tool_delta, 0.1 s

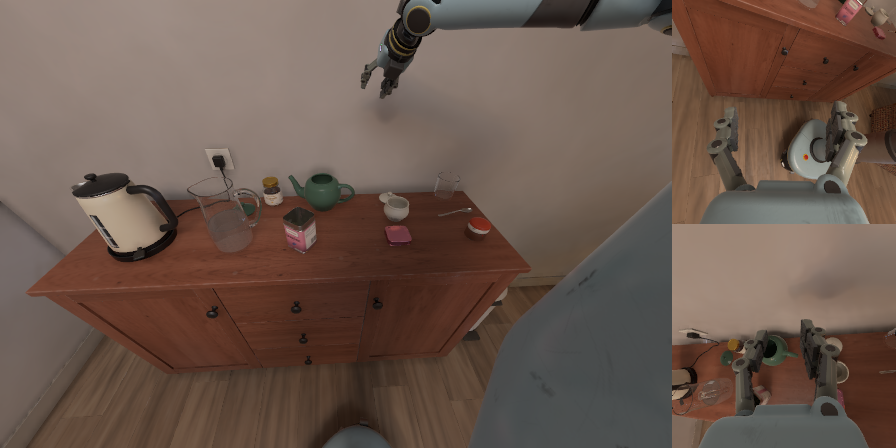R 102 115 696, -22 65 73, 97 24 8, 44. L -515 404 -74, 26 56 78, 94 -33 -8, 104. Camera 1325, 0 66 76, 100 0 0

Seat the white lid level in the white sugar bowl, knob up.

R506546539494504501500 L500500500
